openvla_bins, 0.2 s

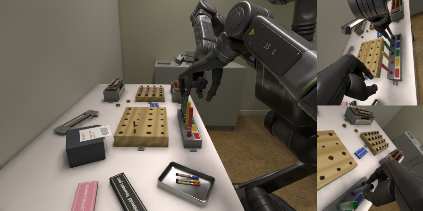R 114 -46 788, -1 92 39, -40 -36 84, 6, tips 15 32 124, 16 62 126, 7 45 63, -10 43 56, -22 41 51. L 137 -29 536, -1 92 39, 57 32 -75, 6, tips 15 -32 125, 15 -61 125, 7 -44 75, -9 -41 66, -21 -39 60. Base. Camera 402, 1 -92 -39

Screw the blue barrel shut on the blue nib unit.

129 128 128 129 51 96 24 128 127 128 128 129 128 128 128 130 128 127 130 127 128 129 128 128 128 128 128 128 15 128 128 128 128 128 128 128 128 128 128 128 128 128 128 128 128 128 128
